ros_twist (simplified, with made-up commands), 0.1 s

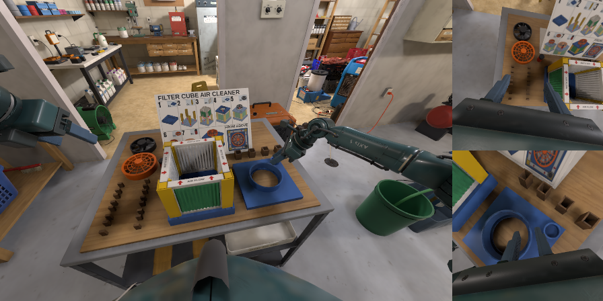R 562 -233 98, 26 44 -86, 86 -52 -1, 30. L 423 320 330, 54 -2 -84, -1 -100 2, 70. Base. Head -4 41. Camera 113 -6 549, 75 -5 -66, -7 -100 0

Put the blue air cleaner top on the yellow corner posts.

right_twist: {linear: {x: 0.014, y: 0.001, z: -0.081}, angular: {x: -0.09, y: -0.04, z: -0.08}}
right_gripper: {position: 0.030}
left_twist: {linear: {x: 0.000, y: 0.000, z: 0.000}, angular: {x: 0.00, y: 0.00, z: 0.00}}
left_gripper: {position: 0.070}
cmd_vel: {linear: {x: 0.000, y: 0.000}, angular: {z: 0.00}}
head: {pan: 0.00, tilt: 0.00}
